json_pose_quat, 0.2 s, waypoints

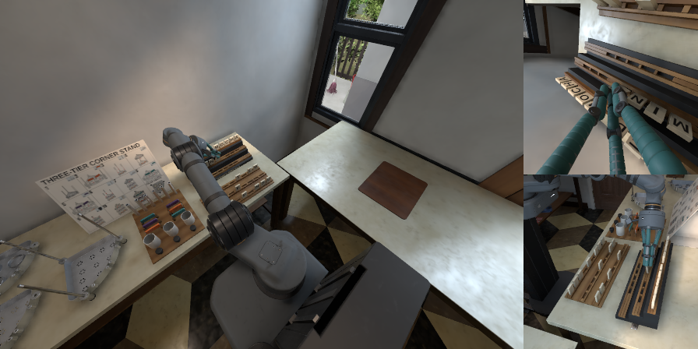R 743 -177 116, 7 -63 -78, -82 40 -40, 10. Base. Camera -1 119 824, 49 -42 -76, -65 -76 0
{"arm": {"position": [0.743, -0.177, 0.116], "rotation": [0.127, 0.449, -0.828, 0.310], "gripper": 0.010}, "base": [0.000, 0.000, 0.000]}

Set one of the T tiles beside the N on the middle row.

{"arm": {"position": [0.745, -0.175, 0.114], "rotation": [0.136, 0.445, -0.821, 0.331], "gripper": 0.008}}
